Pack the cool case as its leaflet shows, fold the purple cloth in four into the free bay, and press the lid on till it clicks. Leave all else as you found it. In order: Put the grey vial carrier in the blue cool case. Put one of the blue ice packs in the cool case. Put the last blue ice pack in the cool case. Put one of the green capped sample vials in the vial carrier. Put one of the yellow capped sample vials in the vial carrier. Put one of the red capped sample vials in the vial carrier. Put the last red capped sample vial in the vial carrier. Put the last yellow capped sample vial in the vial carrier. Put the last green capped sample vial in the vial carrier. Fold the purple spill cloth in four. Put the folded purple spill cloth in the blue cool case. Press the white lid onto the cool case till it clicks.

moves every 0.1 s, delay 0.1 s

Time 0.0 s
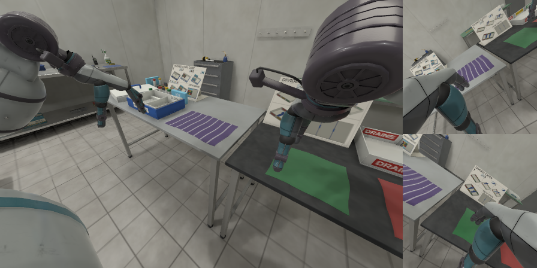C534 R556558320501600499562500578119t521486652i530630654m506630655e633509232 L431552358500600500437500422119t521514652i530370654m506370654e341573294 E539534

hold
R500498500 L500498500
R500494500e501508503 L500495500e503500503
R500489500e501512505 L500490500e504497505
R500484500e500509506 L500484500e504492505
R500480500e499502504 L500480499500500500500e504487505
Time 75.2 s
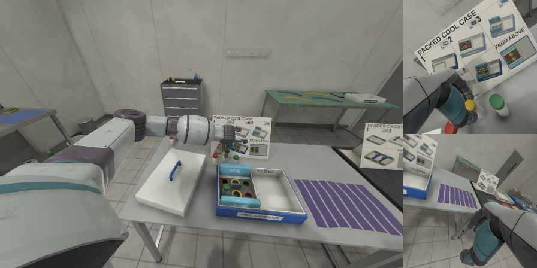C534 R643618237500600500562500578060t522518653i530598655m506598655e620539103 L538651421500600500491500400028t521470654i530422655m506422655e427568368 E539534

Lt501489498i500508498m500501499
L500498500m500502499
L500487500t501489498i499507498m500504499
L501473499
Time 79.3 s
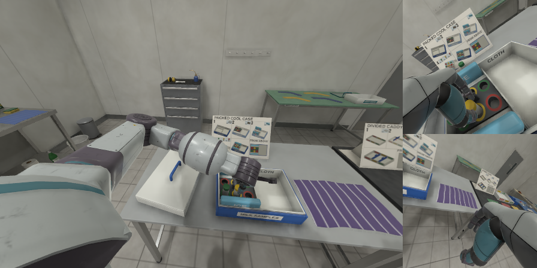C534 R643618237500600500562500578060t522518653i530598655m506598655e620539103 L546649356500600494490494401024t521468653i530424655m505423654e436573369 E539534

L500500501
hold
hold
L500501500
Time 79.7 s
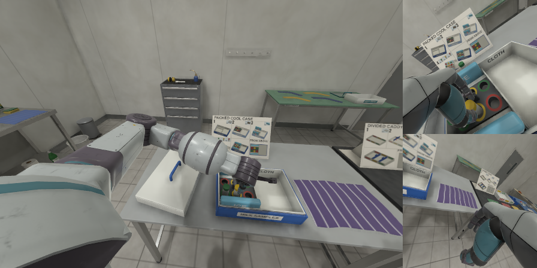C534 R643618237500600500562500578060t522518653i530598655m506598655e620539103 L546649355500600494490494401024t521468653i530424655m505423654e436573369 E539534

L500500500
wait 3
Lt500487497m501503499
Lt500494499i500504499m500501500
Lt501500500i500499500m499500500
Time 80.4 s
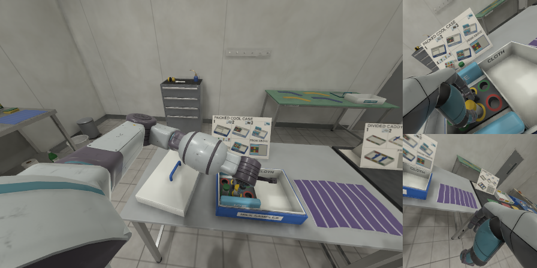C534 R643618237500600500562500578060t522518653i530598655m506598655e620539103 L546649355500600494490494401024t521468653i530424655m506423654e436573369 E539534

Lt500501500m499500500
Lm500499500
Lt500501500i500499500
Lt500501500i500498500m501498500
Lt500505500i500494500m500494500
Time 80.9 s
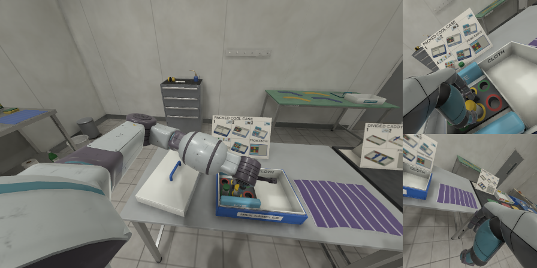C534 R643618237500600500562500578060t522518653i530598655m506598655e620539103 L546649355500600494490494401028t521470654i530422655m505422655e436573369 E539534

Lt500504500i500492500m500493500
Lt500502500
Lt500499500
L500493500t501497500i500500499
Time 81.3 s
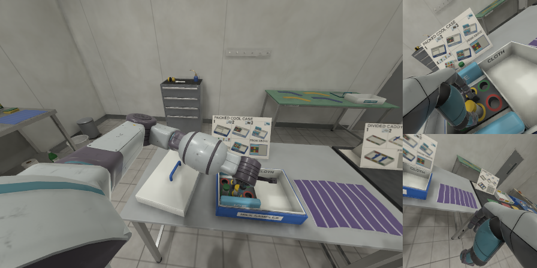C534 R643618237500600500562500578060t522518653i530598655m506598655e620539103 L546649355500600494490494401039t521474654i530414655m505415655e436573369 E539534

L500483500t500497500
L497475509t500501500i500497500m500496500
L491476523t500506500i500493500m500493500
L484481539501499500500i500493500e473482499
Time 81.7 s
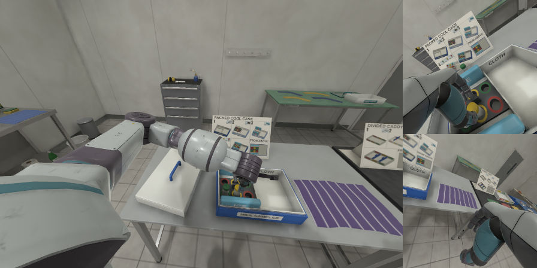C534 R643618237500600500562500578060t522518653i530598655m506598655e620539103 L545643356500600494490494401038t521472654i530414655m505413655e435571369 E539534

L481489549e469483497
L479494554502500500500e469486496
L479497554502500500500e470490495
L479497554e473491494
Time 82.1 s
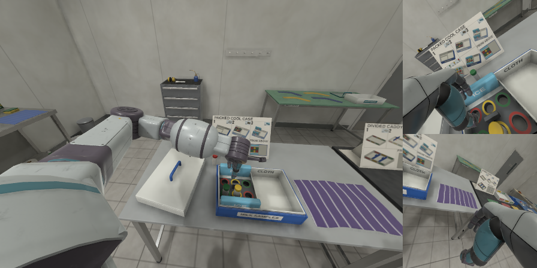C534 R643618237500600500562500578060t522518653i530598655m506598655e620539103 L539638374500600495490495401050t521477653i530407655m505407655e424565368 E539534

L479496554502499499500e475493493
L479498553503500499500e479493494
L479501552503500500500e482495495
L481501549e486496496
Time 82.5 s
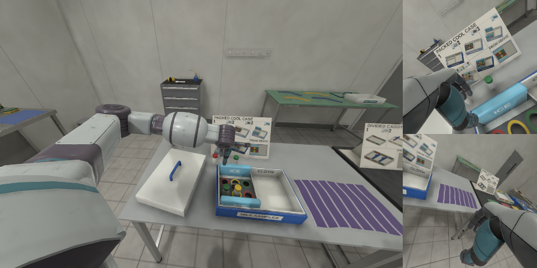C534 R643618237500600500562500578060t522518653i530598655m506598655e620539103 L531637393500600497491497400050t521477653i530407655m505407655e414562366 E539534

L485501542e490497497
L488505533
L491508525502499499500
L494508515
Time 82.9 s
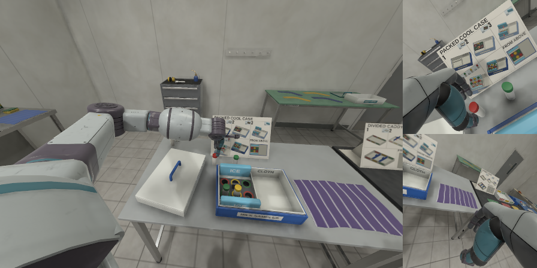C534 R643617237500600500562500578060t522518653i530598655m506598655e620539102 L523637413499600499491499400050t521477653i530407655m505407655e410560364 E539534

L497505506501500500500
hold
hold
hold
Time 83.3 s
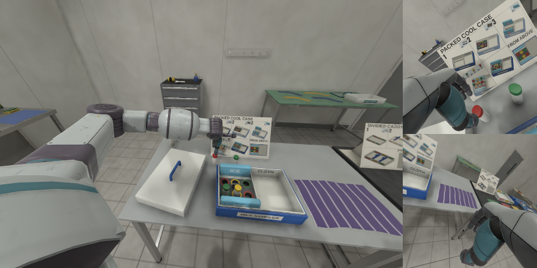C534 R643617237500600500562500578060t522518653i530598655m506598655e620539102 L521639417500600500491500400050t521477653i530407655m505407655e409561364 E539534

hold
L500508499
L500516498500500499500
L500522498
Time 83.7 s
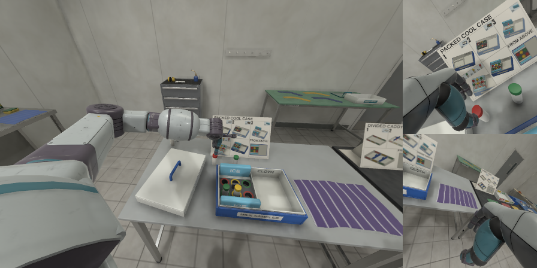C534 R643617237500600500562500578060t522518653i530598655m506598655e620539103 L521639417500600500491500400050t521477653i530407655m505407655e409561364 E539534

L500521499
L500520500
L500518500e503503500
L500510500
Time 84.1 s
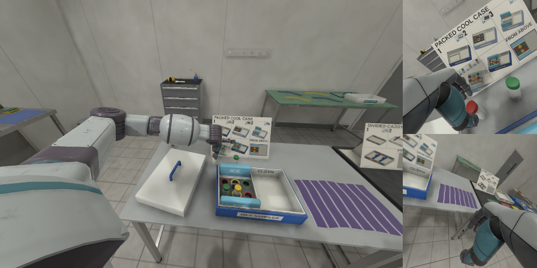C534 R643617237500600500562500578060t522518653i530598655m506598655e620539102 L521649416500600500491500400050t521477653i530407655m505407655e410565364 E539534

hold
hold
hold
hold
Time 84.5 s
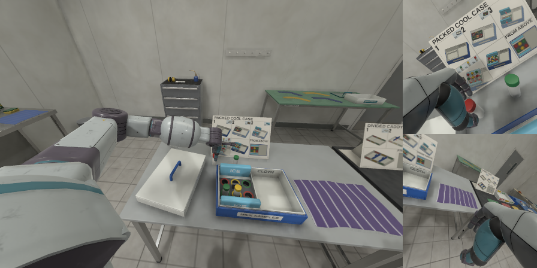C534 R643618237500600500562500578060t522518653i530598655m506598655e620539103 L521652417500600500491500400050t521477653i530407655m505407655e411565364 E539534

Lt500494500i500503500m501504500
Lt500492500i500505500m501506500
Li500505500
Lt500495500i500505500m500505500
Lt500496500i500505500m500505500
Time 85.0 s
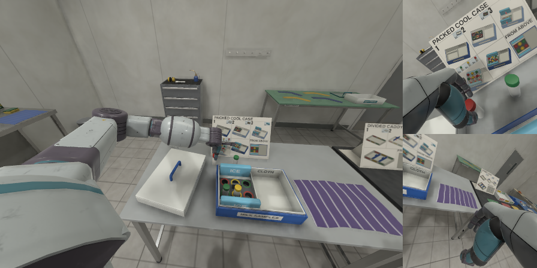C534 R643618237500600500562500578060t522518653i530598655m506598655e620539103 L521652417500600500491500400038t521471654i530411655m506413655e411565364 E539534

Lt500496500i500505500m500505500
Lt500495500i500505500m500506500
Lt500495500i500505500m500506500
Lt500500499i500505500m500500499
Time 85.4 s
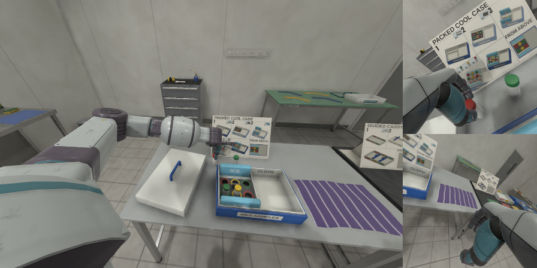C534 R643618237500600500562500578060t522518653i530598655m506598655e620539103 L521652417500600500491500400028t521466654i530418655m506418655e411565364 E539534

Lt500501499i500505500
L500501500t500494499i500501500m500503499
Lt501488498i500503499m500505499
Lt501489498
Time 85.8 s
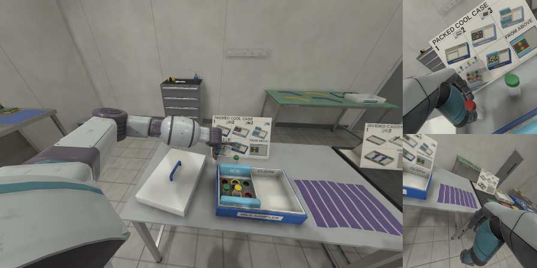C534 R643618237500600500562500578060t522518653i530598655m506598655e620539103 L521652417500600500491500400027t521468653i530421655m506418654e411565364 E539534

Lt501490498i500504498m500505499
L500494500i499505498
L500482500t500490498
L504468499
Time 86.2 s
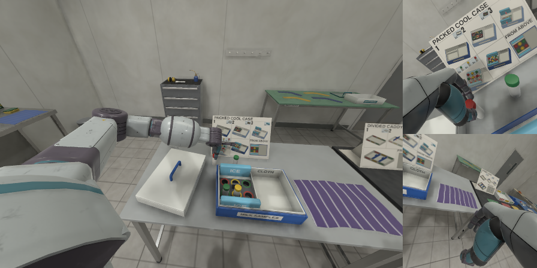C534 R643618237500600500562500578060t522518653i530598655m506598655e620539103 L521651416500600500491500400024t522465653i530421654m506419655e411565364 E539534

L511458495
L518453490t500489497i500505499m500505498e509485506
L522451487t500488497i500506499m500506498e513484507
L524455481t500487497e516486507
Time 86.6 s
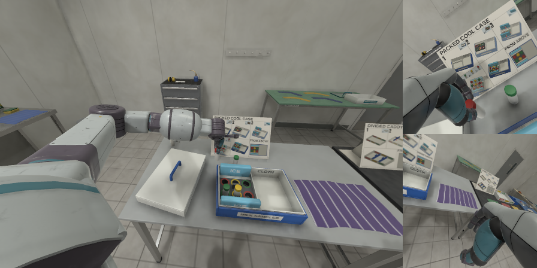C534 R643618237500600500562500578060t522518653i530598655m506598655e620539103 L525636415501600501491501400024t522465653i530421654m506420655e411560365 E539534

L526461473i500507498e519489507
L527471463e522492507
L527479457m501507498e524496507
L527485453e526498507
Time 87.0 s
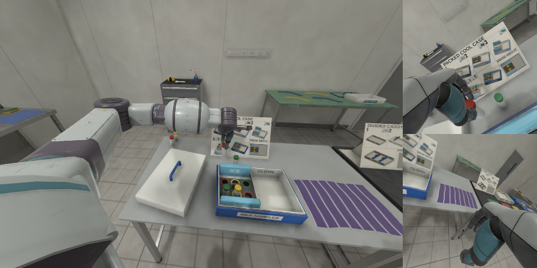C534 R643618237500600500562500578060t522518653i530598655m506598655e620539103 L535620404501600501491501400024t522465653i530421654m505420655e418556367 E539534

L526492451e528501507
L525496450e530502507
L524498450e533503506
L523504449e535506505
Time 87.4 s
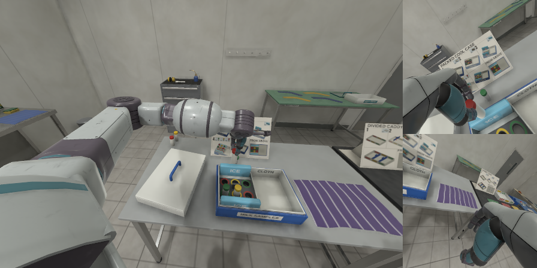C534 R643618237500600500562500578060t522518653i530598655m506598655e620539103 L544616388501600501491501400024t522465653i530421654m506420655e428556370 E539534

L523507450e537508504
L521513454e536510502
L518518462
L514520470
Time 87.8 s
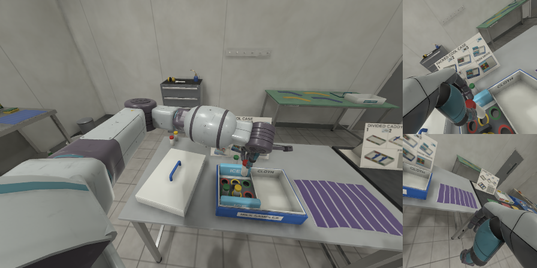C534 R643618237500600500562500578060t522518653i530598655m506598655e620539103 L555619366501600501491501400024t522465654i530421654m506420655e442559372 E539534

L510525477
L507528483
L505531488e510515498
L503531493e506513498
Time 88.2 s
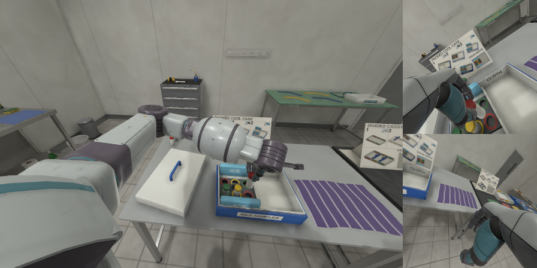C534 R643618237500600500562500578060t522518653i530598655m506598655e620539103 L559627356500600500491501400024t522465654i530421654m506420655e451565371 E539534

L502527497e503512498
L501519499e500509498
hold
L500502500
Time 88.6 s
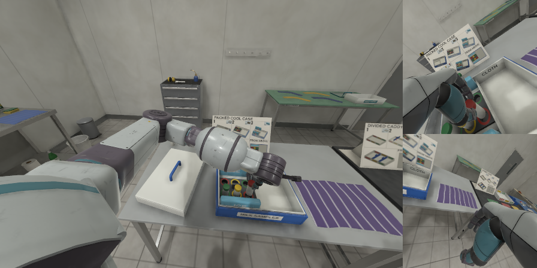C534 R643618237500600500562500578060t522518653i530598655m506598655e620539103 L560639354500600500491500400024t522465654i530421654m506420655e453570370 E539534

L500500500t499487497m500507497
hold
hold
L500503501498501502500
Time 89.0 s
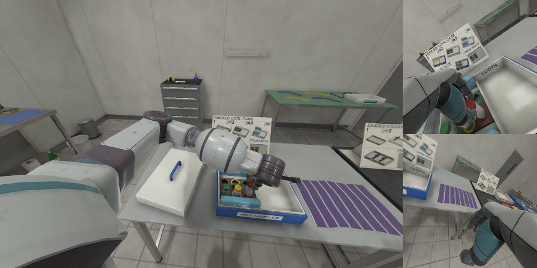C534 R643618237500600500562500578060t522518653i530598655m506598655e620539103 L561640354500600500491500400024t522465654i530421654m505420655e453571370 E539534

L501507501497501503500
L501511501
L501513500
L500514500
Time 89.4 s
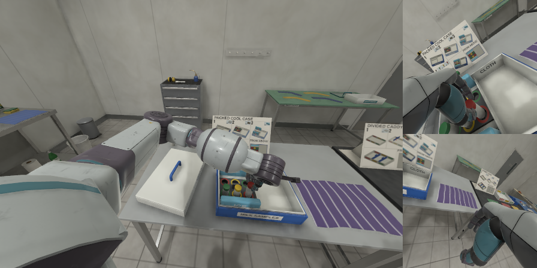C534 R643618237500600500562500578060t522518653i530598655m506598655e620539103 L561642354498600498490497401024t522465654i530421654m505420655e454572370 E539534

L499514500
L499514500
L500512500e502503500
L500508500
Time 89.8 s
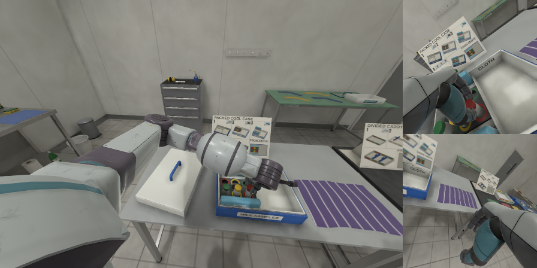C534 R643618237500600500562500578060t522518653i530598655m506598655e620539103 L561648354497600497490497401024t522465654i530421654m505420655e454575370 E539534

hold
hold
hold
L500501501
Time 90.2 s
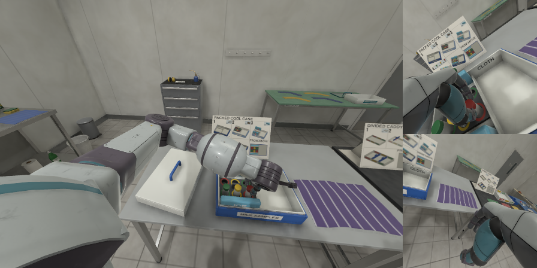C533 R643618237500600500562500578060t522518653i530598655m506598655e620539103 L561649354498600498490498401024t521465654i530422654m505421654e454574370 E539534

hold
hold
hold
hold
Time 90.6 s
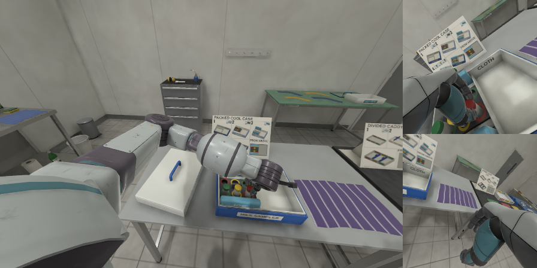C534 R643617237500600500562500578060t522518653i530598655m506598655e620539103 L561648354498600498490497401024t521465654i530422654m505420654e454574370 E539534

L500500500
hold
hold
hold
L500500500
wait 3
Lt499489497i500504499
Lt499495499i500502500m500503499
Lt500501500i500499500m500499500
hold
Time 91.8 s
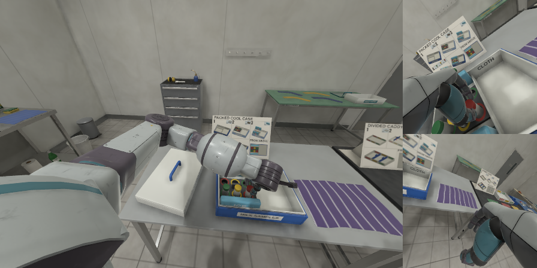C534 R643617237500600500562500578060t522518653i530598655m506598655e619539102 L561648353498600498490497401024t521465654i530422654m505420655e454574370 E539534

Li500499500m500499500
Lt500501500i500499500m500499500
Lt500502500i500497500m500498500
Lt500505500i500495500m500495500
Lt500503500m500496500
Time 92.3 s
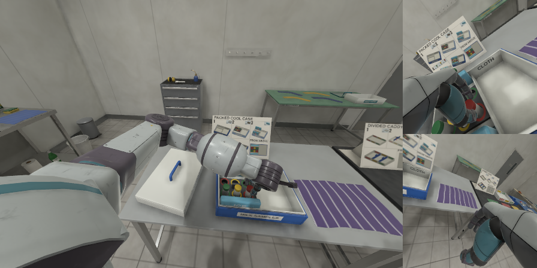C534 R643617237500600500562500578060t522518653i530598655m506598655e620539102 L561648353498600498490497401030t521468654i530418654m505417655e454574370 E539534

hold
Lt500499499
L500491500
L499481501i500499500m501500500
L490475511t500503500i500496500m501497500
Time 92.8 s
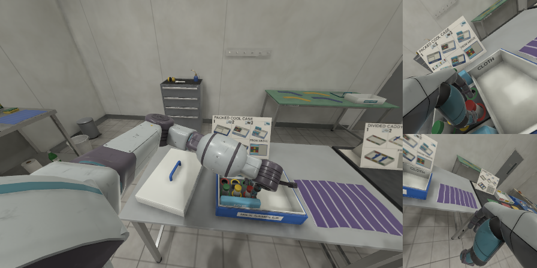C534 R643617237500600500562500578060t522518653i530598655m506598655e619539102 L561647353498600498490497401035t521470653i530415654m505414655e454574370 E539534

L477479522t500507500i500493500m500493499e470483503
L465486533500497501500i500493500e458483502
L459492539500494500500m500496500e454486499
L456498541500492500500e452491497
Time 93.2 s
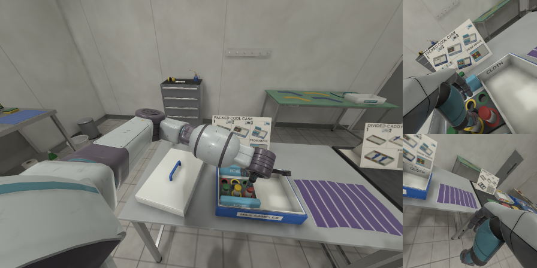C534 R643618237500600500562500578060t522518653i530598655m506598655e619539103 L553639361498600498491498400047t521475653i530408655m506408654e444568371 E539534

L456498542500493500500e452491495
L457498542500494500500e454492492
L457497542501494500500e455490491
L457499542501494500500e458491489
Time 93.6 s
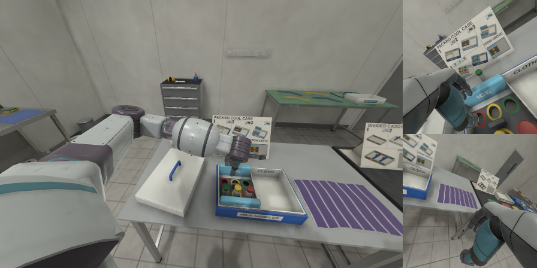C534 R643617236500600500562500578060t522518653i530598655m506598655e619539102 L537638375498600497500497400049t521477653i530407655m506407654e424564368 E539534

L457500541501494500500e460491489
L457498542501494500500e462490488
L456500541500495500500e464492487
L457498542500495500500e465493486
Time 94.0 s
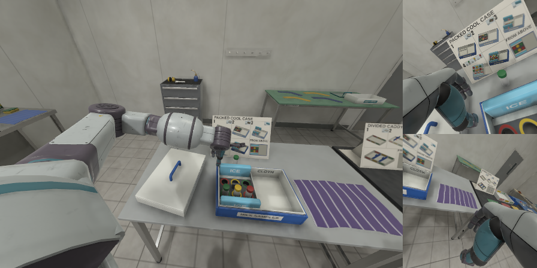C534 R643617237500600500562500578060t522518653i530598655m506598655e620539102 L518637394498600498509498400049t521477653i530407655m506407654e409560364 E539534

L457499542501494500500e470492487
L457500541501494500500e474493488
L457499542501494500500e475493488
L457499542501495500500e477494488
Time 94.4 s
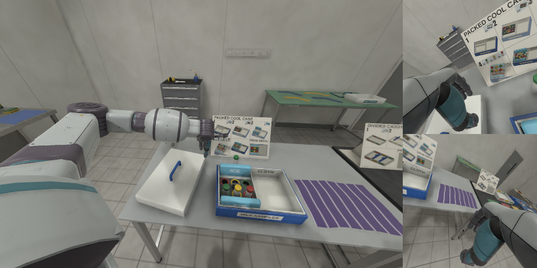C534 R643617237500600500562500578060t522518653i530598655m506598655e620539103 L500637411498600498517498401050t521477653i530407655m506407654e396557359 E539534

L457498542501495499500
L456499541501494499500
L456499541501494500500
L457499541501495500500
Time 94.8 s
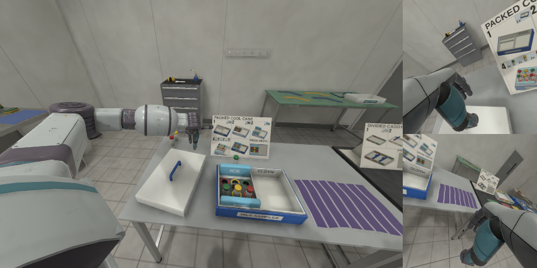C534 R643618237500600500562500578060t522518653i530598655m506598655e620539103 L485637425499600498523499403050t521477653i530407655m506407654e388555354 E539534

L457499542501495500500
L457500542501494500500e493495496
L457499542501494500500
L457499541501493500500
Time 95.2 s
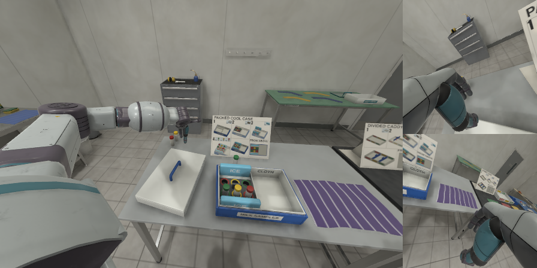C534 R643617237500600500562500578060t522518653i530598655m506598655e620539102 L465636444499600498532499405050t521477653i530407655m506407654e384554352 E539534

L458500540501493500500
L463502536502494500500
L469504531502496500500
L476507523501497500500
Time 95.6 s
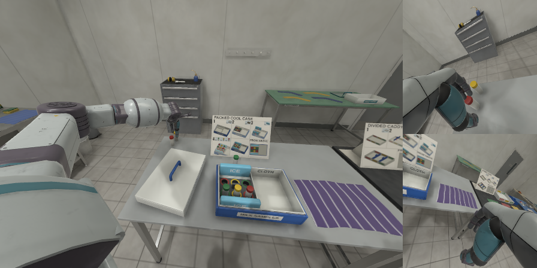C534 R643617236500600500562500578060t522518653i530598655m506598655e619539102 L448636460500600499540499408050t521477653i530407655m506407654e384554352 E539534

L482509517
L490507510
L496503504
hold
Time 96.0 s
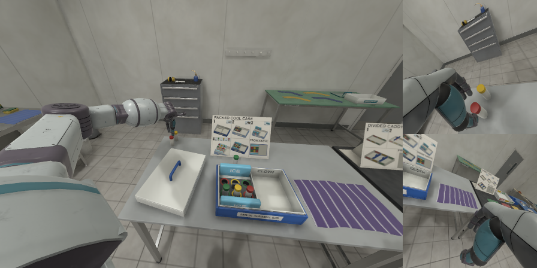C534 R643617236500600500562500578060t522518653i530598655m506598655e619539102 L440639467500600499542499409050t521477653i530407655m506407654e386556352 E539534

hold
hold
hold
L499508502e503499502
